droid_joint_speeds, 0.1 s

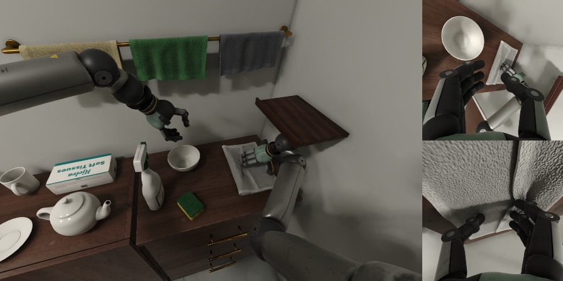R joints 32 -12 44 86 -54 -92 -79, 660 -287 24, 43 26 -86, -12 97 23, 46, tips 0 -23 144, 23 47 147, 0 40 149, -23 40 149. L joints 108 33 -100 95 -54 10 -87, 639 28 271, 30 -47 -83, 32 -77 55, 30, tips 0 24 145, 23 -23 147, 0 -23 147, -23 -23 147. Torso joints 723. Base. Head -8 42. Camera 138 -11 656, 73 -10 -67, -14 -99 0

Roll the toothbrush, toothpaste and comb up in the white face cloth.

[0.00, 0.00, 0.00, 0.00, 0.00, 0.00, 0.00, 0.51, 0.000, 0.000, 0.000, 0.000, 0.000, 0.000, 0.000, 0.038, -0.006, 0.000, 0.038, -0.006, 0.00, 0.00, 0.00, 0.00, 0.00, 0.00, 0.00, 0.76, 0.000, 0.000, 0.000, 0.000, 0.000, 0.000, 0.000, 0.000, 0.000, 0.000, 0.000, 0.000, 0.000, 0.000, 0.000, 0.00, 0.00, 0.00]
